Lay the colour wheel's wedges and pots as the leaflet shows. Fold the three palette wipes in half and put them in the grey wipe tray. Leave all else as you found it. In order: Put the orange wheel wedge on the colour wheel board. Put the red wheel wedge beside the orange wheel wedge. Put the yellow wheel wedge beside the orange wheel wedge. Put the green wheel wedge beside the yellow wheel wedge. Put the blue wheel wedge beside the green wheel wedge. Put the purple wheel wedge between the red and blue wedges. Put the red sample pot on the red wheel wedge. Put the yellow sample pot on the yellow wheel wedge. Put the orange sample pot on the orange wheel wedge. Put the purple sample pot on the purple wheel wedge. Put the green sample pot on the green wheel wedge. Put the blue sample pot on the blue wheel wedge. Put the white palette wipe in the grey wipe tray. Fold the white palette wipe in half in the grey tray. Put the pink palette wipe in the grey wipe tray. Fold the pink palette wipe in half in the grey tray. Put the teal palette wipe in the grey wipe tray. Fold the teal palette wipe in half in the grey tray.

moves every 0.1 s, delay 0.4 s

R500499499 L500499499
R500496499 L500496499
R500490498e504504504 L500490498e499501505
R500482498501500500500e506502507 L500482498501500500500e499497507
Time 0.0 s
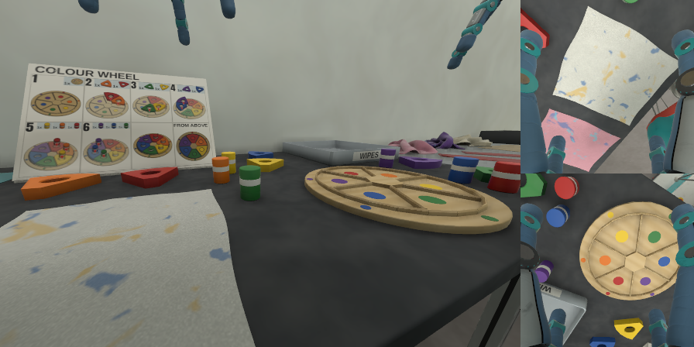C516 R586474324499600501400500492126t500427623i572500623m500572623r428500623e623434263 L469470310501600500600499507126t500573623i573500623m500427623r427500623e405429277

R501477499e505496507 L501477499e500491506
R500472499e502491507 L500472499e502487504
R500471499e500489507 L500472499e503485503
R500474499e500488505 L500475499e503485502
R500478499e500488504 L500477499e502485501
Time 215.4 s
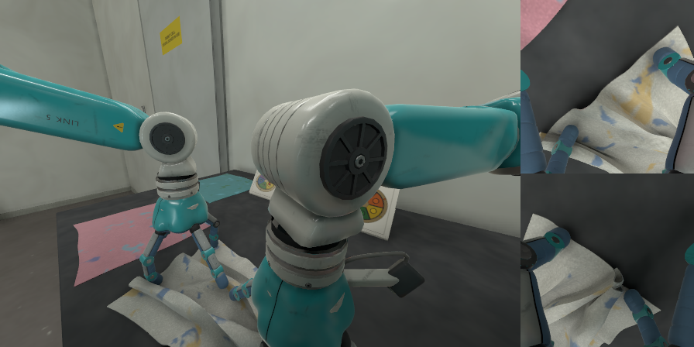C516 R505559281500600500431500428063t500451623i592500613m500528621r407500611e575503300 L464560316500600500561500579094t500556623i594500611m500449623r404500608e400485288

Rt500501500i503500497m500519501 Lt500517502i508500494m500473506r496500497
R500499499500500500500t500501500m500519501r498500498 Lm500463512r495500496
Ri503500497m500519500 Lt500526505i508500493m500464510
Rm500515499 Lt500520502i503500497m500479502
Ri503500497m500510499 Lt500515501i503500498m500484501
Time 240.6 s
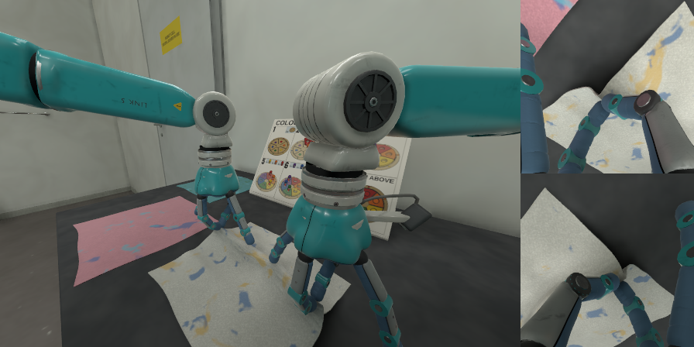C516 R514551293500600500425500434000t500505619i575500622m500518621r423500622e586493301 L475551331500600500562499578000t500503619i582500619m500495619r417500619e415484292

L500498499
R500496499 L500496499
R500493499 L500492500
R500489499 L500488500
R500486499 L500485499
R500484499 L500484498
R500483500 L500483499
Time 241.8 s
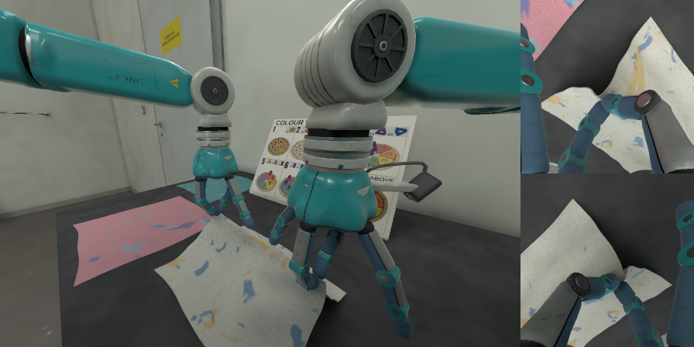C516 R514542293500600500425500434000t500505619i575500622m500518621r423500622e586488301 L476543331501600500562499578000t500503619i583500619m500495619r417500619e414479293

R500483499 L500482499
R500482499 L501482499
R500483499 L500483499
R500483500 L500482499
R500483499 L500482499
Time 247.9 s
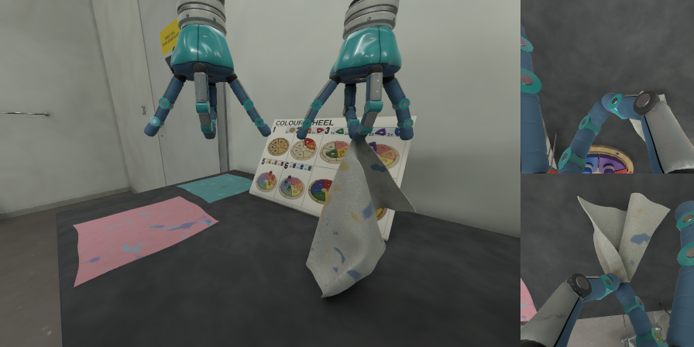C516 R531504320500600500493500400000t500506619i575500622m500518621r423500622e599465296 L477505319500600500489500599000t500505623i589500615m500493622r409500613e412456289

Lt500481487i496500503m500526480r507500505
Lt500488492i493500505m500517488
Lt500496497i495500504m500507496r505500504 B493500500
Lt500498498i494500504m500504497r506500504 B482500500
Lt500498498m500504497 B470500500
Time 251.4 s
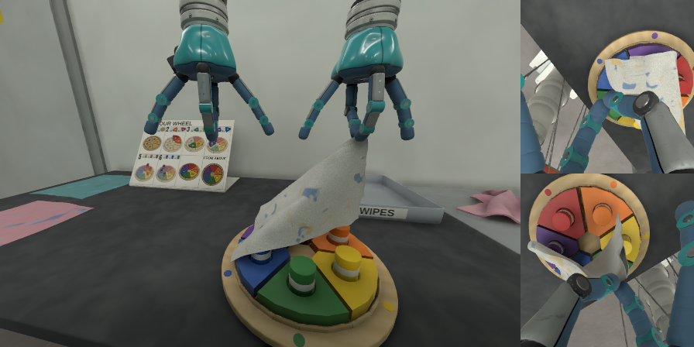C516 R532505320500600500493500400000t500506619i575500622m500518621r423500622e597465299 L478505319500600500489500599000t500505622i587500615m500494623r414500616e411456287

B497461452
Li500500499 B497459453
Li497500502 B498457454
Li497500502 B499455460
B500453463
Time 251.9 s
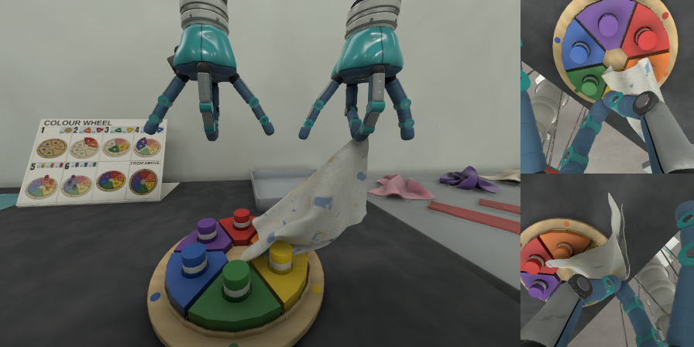C516 R532505320500600500493500400000t500507618i575500622m500518621r423500622e599465296 L478505319500600500489500599000t500505622i589500614m500494623r414500616e412456289

B501452471
B502451478
hold
hold
L500499500
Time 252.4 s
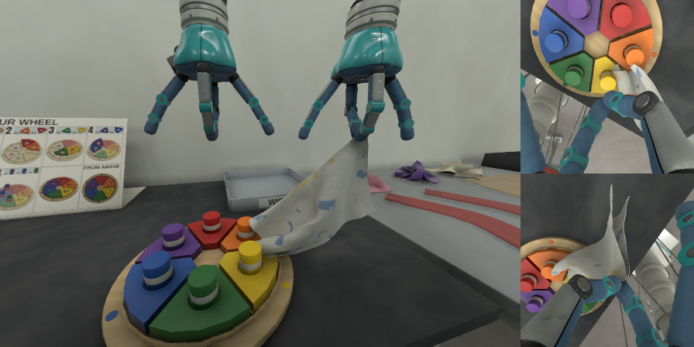C516 R532505320500600500493500400000t500507618i575500622m500518621r423500622e599465297 L478505319500600500489500599000t500505622i587500616m500494623r414500616e412456289

hold
R499498499 L499498498
hold
hold
hold
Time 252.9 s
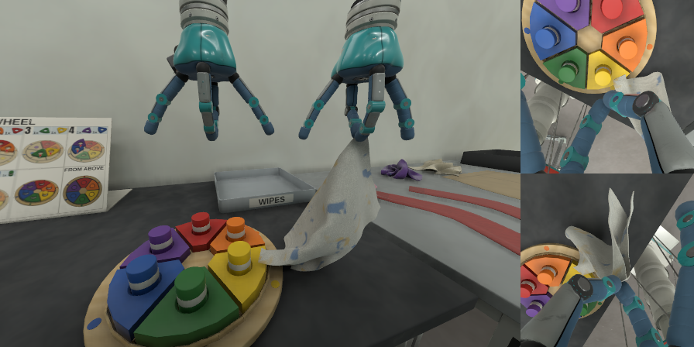C516 R532505320500600500493500400000t500507618i575500622m500518621r423500622e600465296 L478505319500600500489500599000t500505622i586500616m500494623r414500616e413456289

hold
hold
B500500500
hold
hold
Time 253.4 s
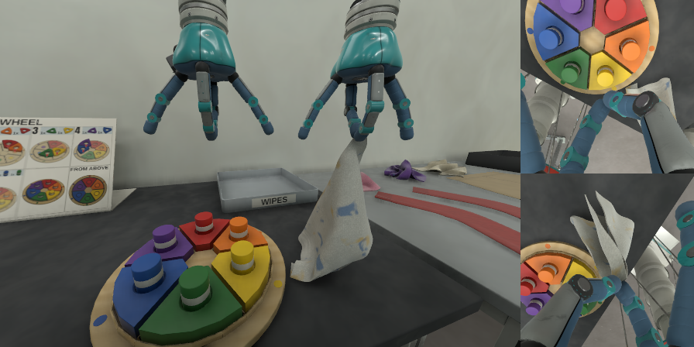C516 R532504320500600500493500400000t500507618i575500622m500518621r423500622e599465296 L478505319500600500489500599000t500505622i586500616m500494623r414500616e412456289

R496499500500499500500 L496498499500499500500
R494500503 L494500501
R499498499 L499498498
R504497496 L504497497
hold
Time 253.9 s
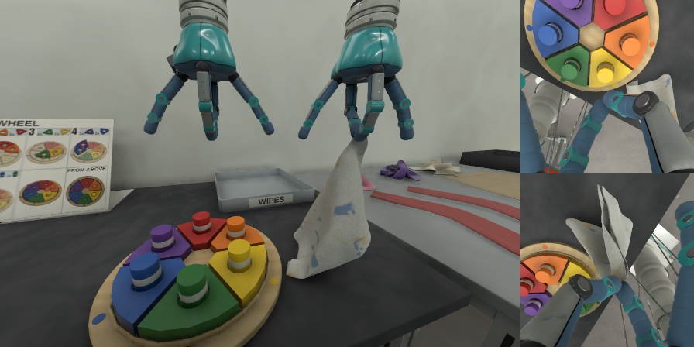C516 R532504320500600500493500400000t500507618i575500622m500518621r423500622e599465296 L478505319500600500489500599000t500505622i586500616m500494623r414500616e412456289

R502499500 L501500501
R501499499 L501499500
hold
hold
hold
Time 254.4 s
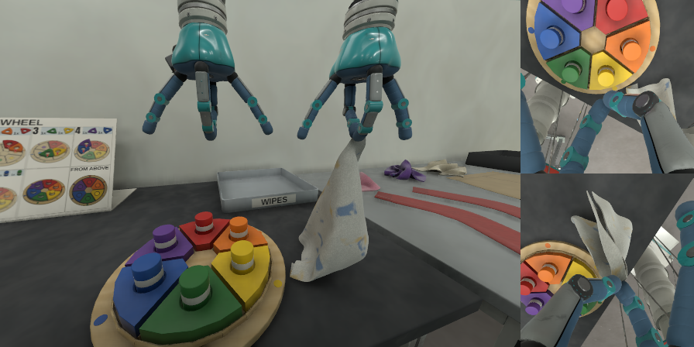C516 R532504320500600500494500400000t500507618i575500622m500518621r423500622e599465296 L478505319500600500488500599000t500505622i586500616m500494623r414500616e412456289

hold
hold
hold
hold
hold
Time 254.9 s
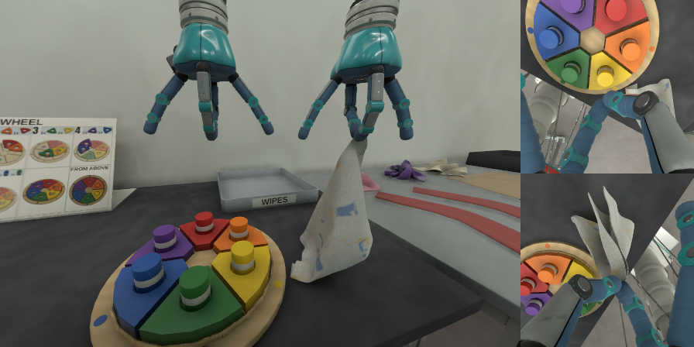C516 R532504320500600500494500400000t500507618i575500622m500518621r423500622e599465296 L478505319500600500488500599000t500505622i586500616m500494623r414500616e412456289

hold
hold
hold
hold
R501494499 L499499498501500499500
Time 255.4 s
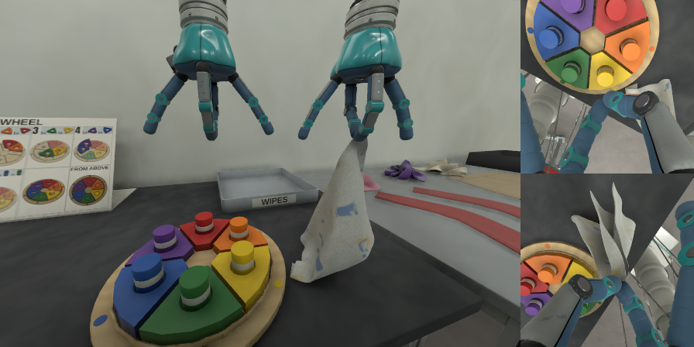C516 R532504320500600500494500400000t500507618i575500622m500518621r423500622e599465296 L478505319500600500488500599000t500505622i586500616m500494623r414500616e412456289

R502490499 L499499497501500498500t500502500i502500499m500498499r498500499
R502484499 L498498495501500496500t500515502i506500496m500486501r494500496
R503480500 L497498493501500495500t500522501i508500495m500477501r491500493
R504475500e501481495 L496498492501499493500t500522500i508500494m500477501r494500495
R504472500500501500500e501475493 L496498490501499492500m500485500r496500496
R504473499e500479494 L495499489501499491500r497500497
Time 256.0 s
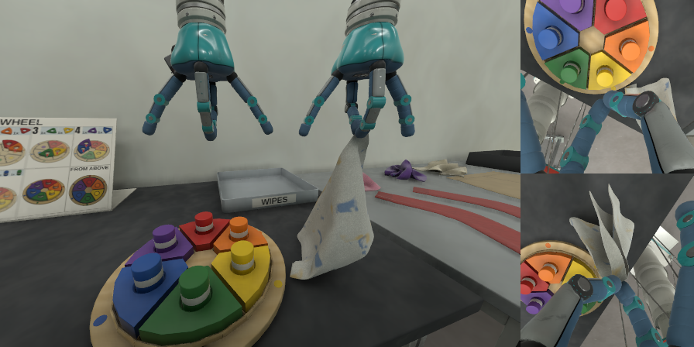C516 R532503320500600500494500400000t500507618i575500622m500518621r423500622e599464296 L478505319501600501488499599000t500505622i587500616m500494622r413500616e411456289

R503478499e501484494 L495499489502499491500t500502500
R503483500e500486495 L495499490502499491500r498500498
R502487500e500489496 L495498490501499491500t500499500
R501493499500504500500e500493497 L495498489501499491500m500501500r498500498
R500497499500509500500 L496499489502499491500r498500498
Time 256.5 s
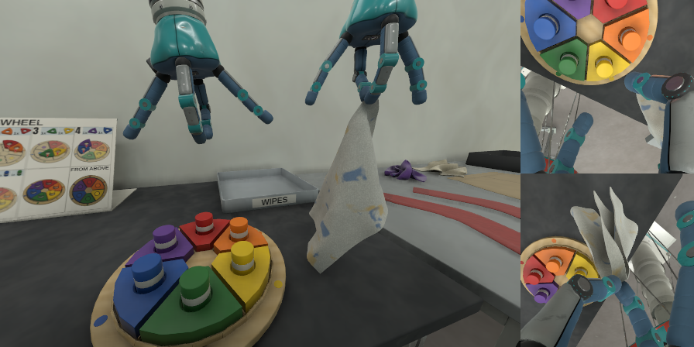C516 R534491320500600500493500400000t500507618i575500622m500518621r423500622e600455294 L476505315514599503487499599045t500529623i596500609m500471623r407500611e402458286

R500499499500515500500 L496499490502499491500r496500496
R500499499500521500500 L497498490501499491500
R500499499500526500500 L498498492501499491500
R500498499500532500500 L499499493502499491500
R500498499500537500500 L502499494502499491500
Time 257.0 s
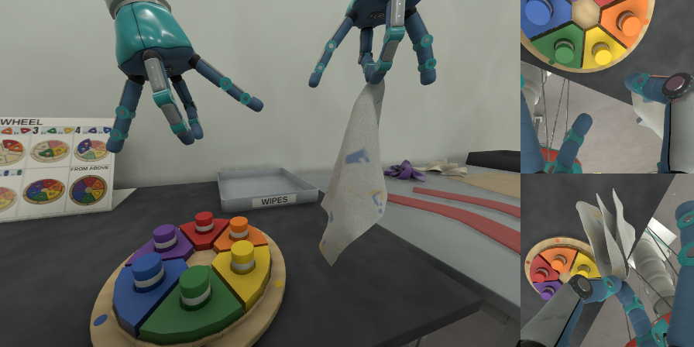C516 R535485320500600500487500401000t500507618i575500622m500518621r423500622e599450292 L474504310531595507485498599045t500529623i596500609m500471623r408500612e390461282

R500498499500541500500e500491496 L504500495502499491500
R500499499500543500500 L505500497501498491500
R500499499500544500500 L507499498501499491500
R501499499500544500500 L509499500502499491500
R501498499500545500500e500491496 L511500501502499490500
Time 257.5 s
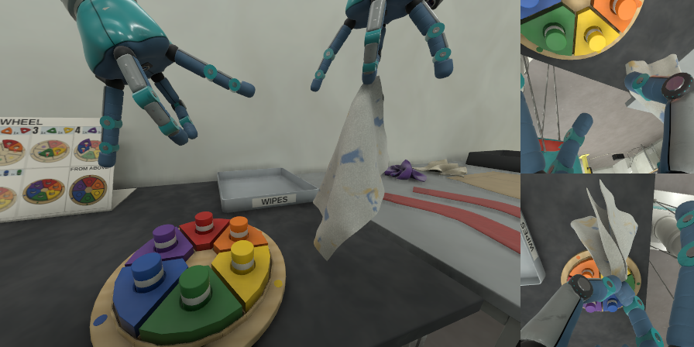C516 R535485320500600500439500421000t500508618i575500622m500518621r423500622e600448291 L474504306546588511482497598045t500529623i596500609m500471623r408500612e381466277

R500498499500544500500 L511500501502499491500
R499498499500544500500 L511500500502499491500
R500499499500544500500 L511500501502499491500
R501499499500544500500e499491495 L511500501501499490500
R500498499500544500500 L511500501501499490500
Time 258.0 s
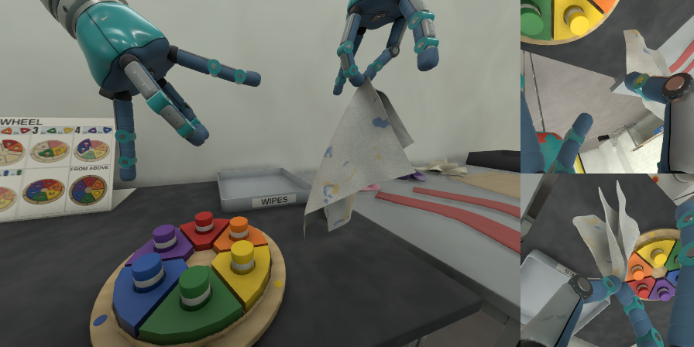C516 R535486320500600500400500498000t500507618i575500622m500518621r423500622e599443289 L479505306561577515479498598045t500529623i596500609m500471623r408500612e378472275

R500498499501545500500 L511500501502498491500
R500499499500544500500 L511499501502498491500
R500499499500544500500 L511500501502499491500
R500498499500544500500 L511500501502499491500
R500498498500544500500t500516485 L511500500502499491500
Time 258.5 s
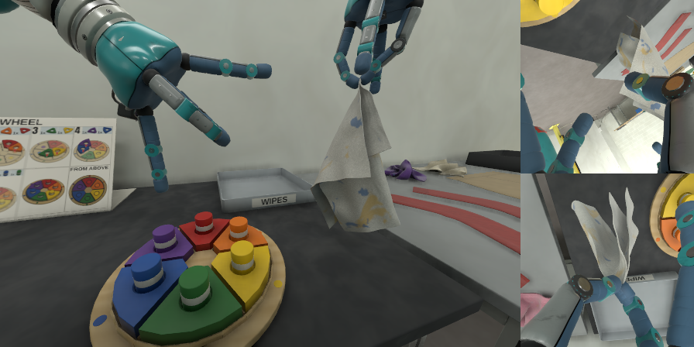C516 R535485320499600500424500566000t500508618i575500622m500518621r423500622e599440287 L484505307572567518477498597045t500529623i596500609m500471623r408500612e378477275

R501499499500544500500t500514487 L511500500502499491500
R500499499500542500500t500490508i521500486m500502503r481500487 L511500501502499491500
R500499499500526500500t500489508m500500503
R500498499500509500500t500488507m500499502r483500488 L502499500500499498500
Rt500492503m500496500
